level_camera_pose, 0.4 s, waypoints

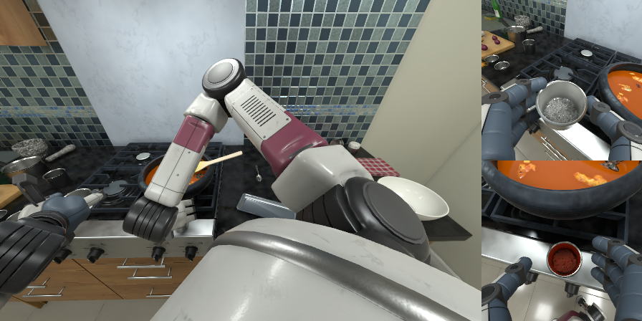R -216 445 329, -21 77 61, 94 -1 33, 79, tips 0 -49 145, 23 48 146, 0 47 147, -23 47 146. L -418 315 277, -52 40 76, 82 -1 57, 57, tips 0 38 145, 23 -28 146, 0 -37 147, -23 -32 147. Camera 1459, 0 57 82, 100 0 0
R446611332479577561594499533079t500500500i500500500m500500500r500500500 L396579319448540576582499557057t500500500i500500500m500500500r500500500

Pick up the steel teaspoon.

R446609332480577561595499533079t500499500 L396579319448540576582499557042t500490499m500511499r500505500
